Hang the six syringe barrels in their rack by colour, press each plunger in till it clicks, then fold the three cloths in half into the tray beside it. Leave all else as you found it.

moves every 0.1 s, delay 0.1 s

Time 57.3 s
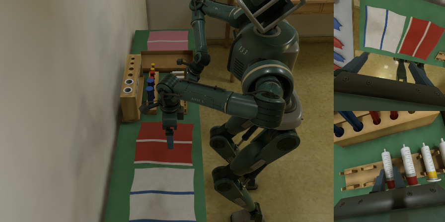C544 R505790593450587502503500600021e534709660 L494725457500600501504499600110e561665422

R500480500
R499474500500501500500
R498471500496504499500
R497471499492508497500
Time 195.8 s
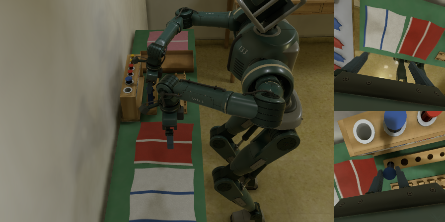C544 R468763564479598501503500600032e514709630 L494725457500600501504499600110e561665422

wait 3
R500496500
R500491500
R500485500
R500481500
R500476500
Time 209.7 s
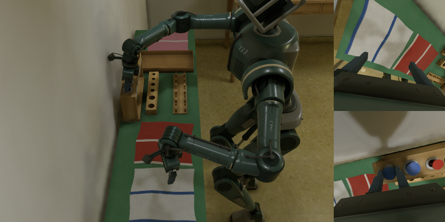C544 R444754558479598501503500600032e509703610 L487759448489597523474475593110e565715413

L481528560507504494500e460523523
L482523561504505495500e457515526
L483517561501507496500e456508529
L485512558498508497500e457502531
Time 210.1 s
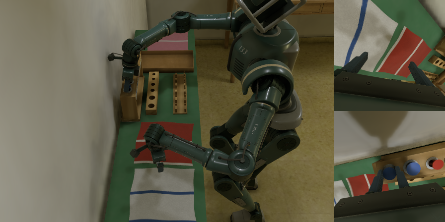C544 R444754558479598501503500600032e509703610 L478771472499594534477467592110e547725423

L487509554496508498500e459496532
L488506549494508499500e462491532
L489503543493508501500e465487532
L490500536492507502500e470484530
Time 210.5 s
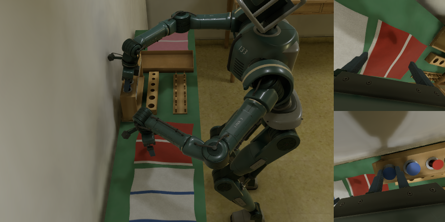C544 R444754558479598501503500600032e509703610 L471776498507596527488474596110e525723439

L490498530491506503500e474482529
L490497525490505503500e478483528
L491497520491505504500e482482524
L491497515492504504500e485484522
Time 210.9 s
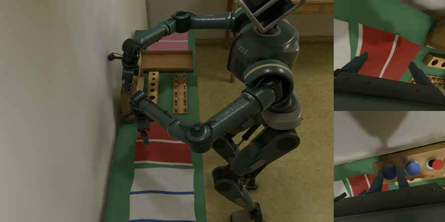C544 R444754558479598501503500600032e509702610 L467775509506599515496486599110e517717448

L492496511493503504500e489484517
L494496508493502503500e491488516
L495496506495502503500e494490511
L496497504497501502500e496494508
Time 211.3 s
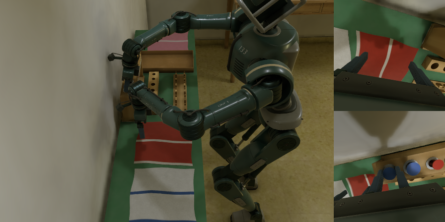C544 R444754558479598501503500600032e509702610 L464774514502600502502498600110e511710457

Le498495503
hold
hold
L500500500
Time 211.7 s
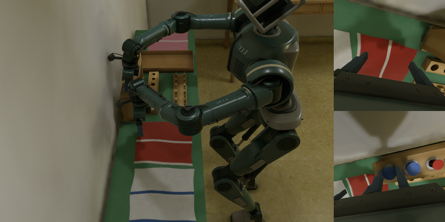C544 R444754558479598501503500600032e509703610 L463773515500600500502500600110e510708458

hold
R500500501500500500513
hold
hold
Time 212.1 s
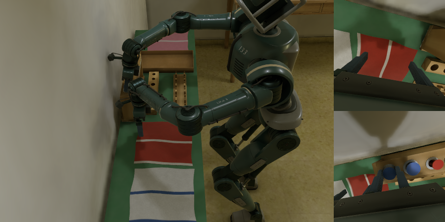C544 R444754558479598501503500600036e509703610 L463773515500600500502500600110e510708458

hold
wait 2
R502494499 L500501500
R506488499 L500502500500501500492
R514484499 L500503500
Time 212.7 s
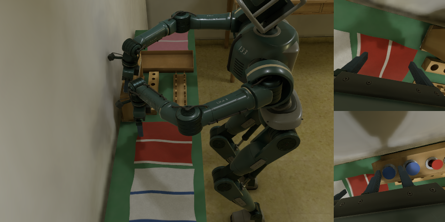C544 R444753558479598501503500600045e509702611 L463773515500600500503500600110e510709458

R525485498 L500504500500500500487
R537491497 L500506500
R546499496500500499500 L500507499500500500491
R550503496500500498500 L499507499
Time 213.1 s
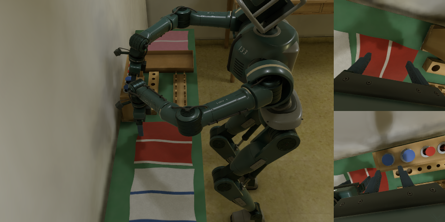C544 R456747557479598501503500600045e510700620 L463776515500600500503500600089e510710458

R552504496500500497500 L499507499500500500492
R552504495500500496500 L500507500
R552505494500500495500 L500507500500500500491
R551507491500500495500 L500507499
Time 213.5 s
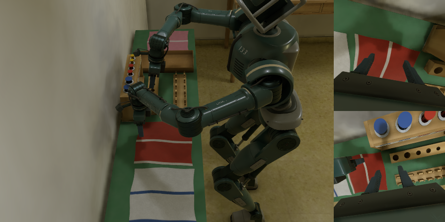C544 R478748556482598501503500600045e512701627 L463778515500600500503500600072e510711458

R550509487500500494500 L500507499500500500492
R546512481500500494500 L499507499
R541514474499500494500 L499507500500500501492
R532517467499500494500 L500507500
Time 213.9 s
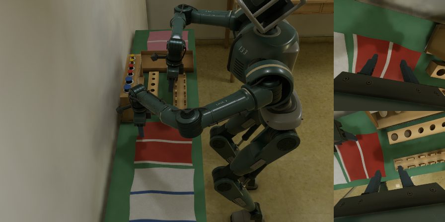C544 R498753550489599500503500600045e511704623 L462781514500600500503500600056e511713459

R522520461500500494500 L500507499500500500494
R512522457500500494500 L499507499
R505523455499500495500 L499507499
R501525456499500497500 L500507500
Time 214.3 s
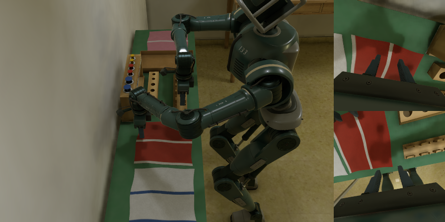C544 R507761533497600501503500600045e509710606 L462784514500600500503500600046e511714459

R500528459499500498500 L500507500
R499533463 L500507500
R497536467 L500507499
R497536475 L500506499
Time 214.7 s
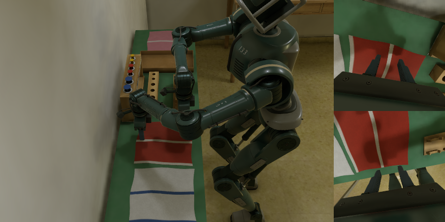C544 R507774516500600500503500600045e511717590 L462787514500600500503500600046e511716459

R497532482 L500505500
R497524489 L500504501
R498516493
R499509497500500500500 L500501500
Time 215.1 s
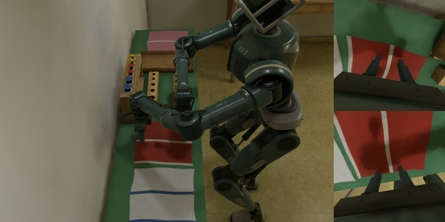C544 R506785510500600500503500600045e513721584 L462789514500600500503500600046e511717459

hold
hold
hold
R500503500 L500503500
R500507500 L500506499
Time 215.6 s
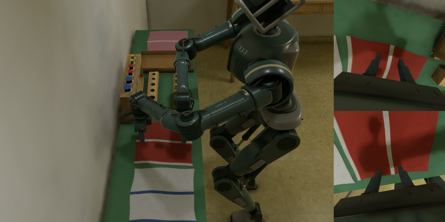C544 R506787509500600500503500600045e514722583 L462790514500600500503500600046e511717460

R500511500 L500508499
R500513501 L500510499
R501514501 L500511500
R500513501 L500510500499500500500
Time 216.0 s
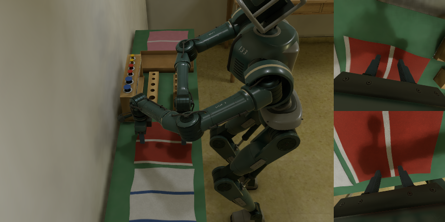C544 R506792509500600500503500600045e514724583 L462793513500600500503500600046e511719460

R500510501 L500508500
R501507500 L500506499
R500504500
hold
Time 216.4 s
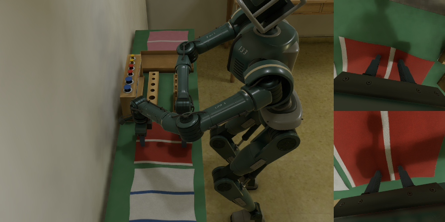C544 R507796509500600500503500600045e515726582 L462797513500600499503501600046e511720461

hold
hold
R500500500 L500501500
R500501500 L500502500
R500503500 L500503500
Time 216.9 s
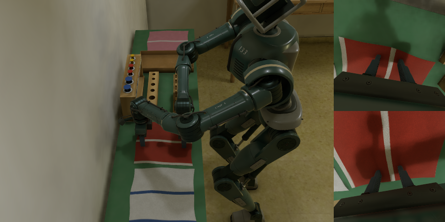C544 R506797509500600500503500600045e515726583 L462797513500600499503501600046e511721461

R500504500 L500503500
R500503500 L500504500
R500504500
hold
R500503500
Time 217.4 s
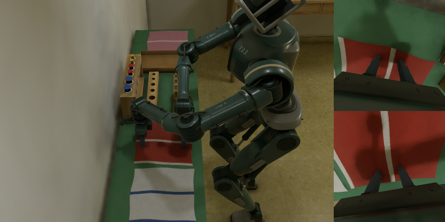C544 R506797509500600501503500600045e515726582 L462797513500600500503500600046e511721461

hold
hold
hold
L500503500
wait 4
L500503500500500500500
L500504500501500500500
hold
L500503500
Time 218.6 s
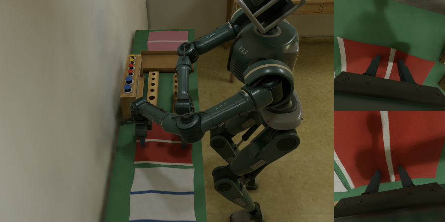C544 R506797509500600500503500600045e515726582 L462797513500600501503499600046e512721461

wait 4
R500503500500500500500 L500504500
R500503500501500500500
R500503501501500499494 L500504501501500499493
hold
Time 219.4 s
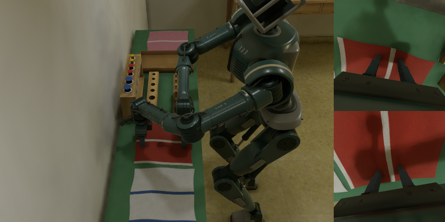C544 R506797509500600501503499600045e515726582 L462797513500600501503499600043e512721461

L500503500500500500500
R500503501
R500503501501500500494 L501504501500500500495
hold
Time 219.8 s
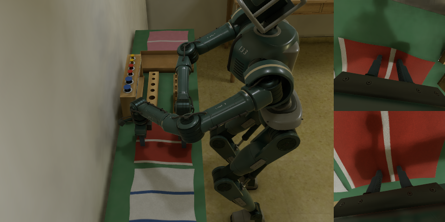C544 R506797509500600501503499600034e515726582 L462797513500600501503499600035e511721461

hold
hold
R500504502500500500495 L501503500500500500494
hold
L500504500
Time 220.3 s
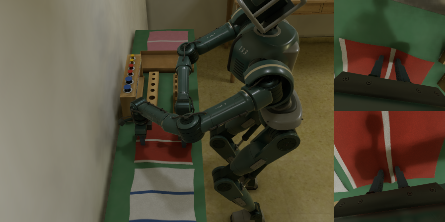C544 R506797509500600501503499600030e515726582 L462797513500600501503499600029e511721461

R500503501
R500503501501500499495 L500504500500500499495
hold
R500504501
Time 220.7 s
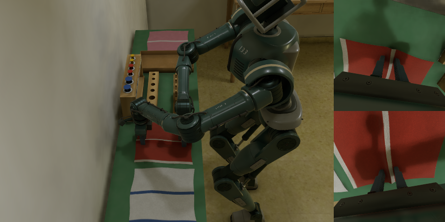C544 R506797509500600501503499600025e515726582 L462797514500600501503499600025e511721461

hold
R500503501500500500494 L501504500500500500494
hold
hold
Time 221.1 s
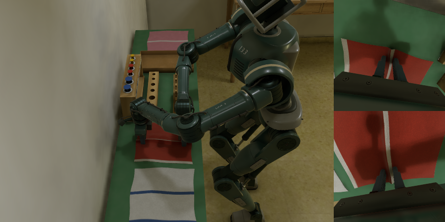C544 R506797509500600501503499600020e515726582 L462797514500600501503499600020e511721461

R500504501501500500500
R500503501501500500495 L500504499500500500494
hold
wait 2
R500504502500500500494 L500504500500500500495
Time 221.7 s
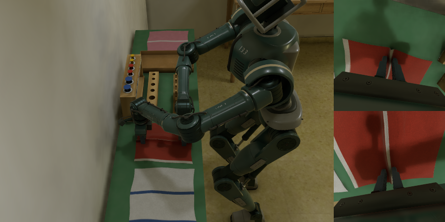C544 R506797509500600501503499600015e515726581 L462797514500600501503499600014e511721461

hold
L501503500
R500503501501500499500
R500504501501500499495 L500504500500500500495
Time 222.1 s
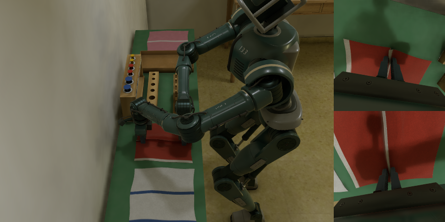C544 R506797509499600501503499600009e515726582 L462797513500600501503499600010e512721461

R500503501501500500495 L500504500500500499495
L500504499
hold
R500504501
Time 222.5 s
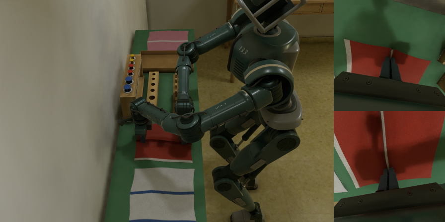C544 R506797509499600501503499600002e515726582 L462797514500600502503498600002e511721461

hold
hold
R500503501 L500504499500500500500
hold
hold
hold
R500504501
hold
hold
hold
R500503501
hold
hold
R500504501
hold
L500503499
R500503501
L500504499
hold
hold
R500504501
hold
hold
hold
R500503501
hold
hold
hold
R500504501
hold
hold
hold
R500503501
hold
hold
hold
R500504501
hold
hold
hold
R500503501
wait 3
R500504501
hold
hold
R500501501 L500501499
R500498501 L500497499
R500492500 L500492499
R501485500 L500486500
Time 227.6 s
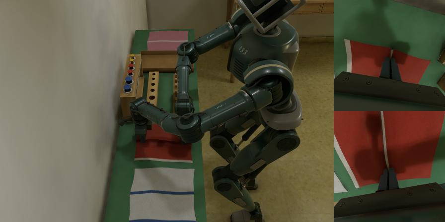C544 R506797510500600502503498600002e515726582 L462797513501600502503498600002e512721461

R501480500 L500480500
R500478500 L500477500
R500476500 L500476500
R500475500500500499500 L500475500
